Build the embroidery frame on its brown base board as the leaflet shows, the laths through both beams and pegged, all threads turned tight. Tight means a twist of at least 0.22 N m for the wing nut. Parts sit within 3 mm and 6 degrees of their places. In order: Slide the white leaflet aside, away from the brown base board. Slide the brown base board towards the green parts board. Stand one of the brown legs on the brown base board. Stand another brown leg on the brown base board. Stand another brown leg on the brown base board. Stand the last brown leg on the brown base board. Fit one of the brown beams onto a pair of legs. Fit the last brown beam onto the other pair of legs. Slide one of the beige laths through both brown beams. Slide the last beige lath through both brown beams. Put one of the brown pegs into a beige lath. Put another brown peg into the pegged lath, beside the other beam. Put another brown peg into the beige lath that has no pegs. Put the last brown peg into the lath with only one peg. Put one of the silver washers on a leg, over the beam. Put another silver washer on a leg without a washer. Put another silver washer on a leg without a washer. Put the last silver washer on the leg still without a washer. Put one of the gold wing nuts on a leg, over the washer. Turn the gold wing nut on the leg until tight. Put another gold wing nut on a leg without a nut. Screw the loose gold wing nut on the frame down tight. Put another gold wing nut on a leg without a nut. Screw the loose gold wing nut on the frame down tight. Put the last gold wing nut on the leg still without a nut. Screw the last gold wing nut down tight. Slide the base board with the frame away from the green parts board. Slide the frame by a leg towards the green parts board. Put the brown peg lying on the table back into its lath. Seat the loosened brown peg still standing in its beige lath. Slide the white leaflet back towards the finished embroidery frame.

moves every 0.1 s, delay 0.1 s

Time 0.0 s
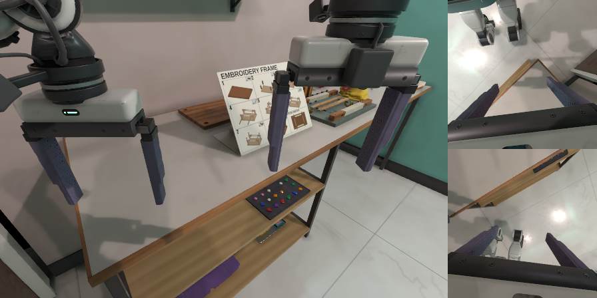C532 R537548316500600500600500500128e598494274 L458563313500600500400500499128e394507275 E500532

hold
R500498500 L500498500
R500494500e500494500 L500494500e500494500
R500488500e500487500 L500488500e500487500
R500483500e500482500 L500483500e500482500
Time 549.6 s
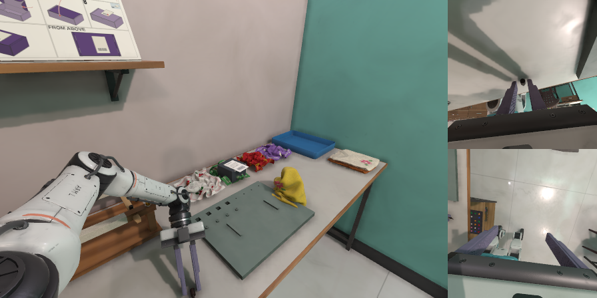C524 R590552259500600500566500425128e599497185 L479650343525564427595500532028e434557343 E549524

L501499501497500499500
L500500500
hold
hold
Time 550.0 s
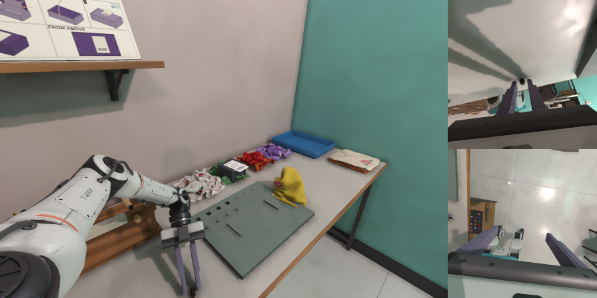C524 R590552259500600500566500425128e599497185 L479650343526561425595500532028e436559344 E549524

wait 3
L500501500
L500501500500500500472
L500501500
hold
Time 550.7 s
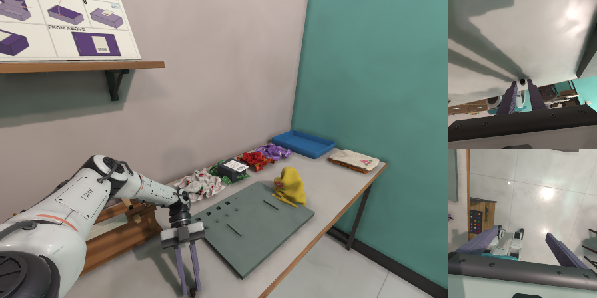C524 R590552259500600500566500425128e599497185 L479650343526561425595500533028e436559344 E549524

hold
hold
hold
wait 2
L500491500
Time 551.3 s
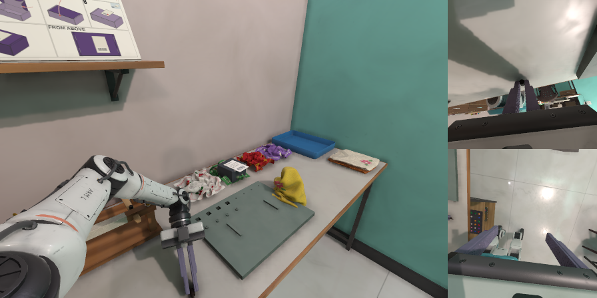C524 R590552259500600500566500425128e599497185 L479650343526561425595500532013e436559344 E549524

L499481500
L496474502502500502500
L491471503505500504500
L485470506509499506500
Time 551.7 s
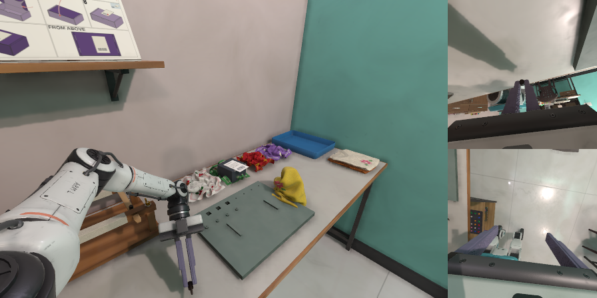C524 R590552259500600500566500425128e599497185 L478642343524564427595501533013e431554343 E549524

L480470508512498509500
L478472509513498510500
L477474509513499510500
L477474509513499510500
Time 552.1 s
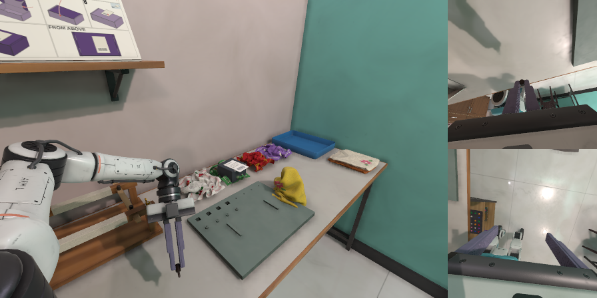C524 R590552259500600500566500425128e599497185 L467627348516581444593508537013e411546333 E549524

L476474509513498510500
L474475510514498509500
L472476511514498509500
L468479512514498510500
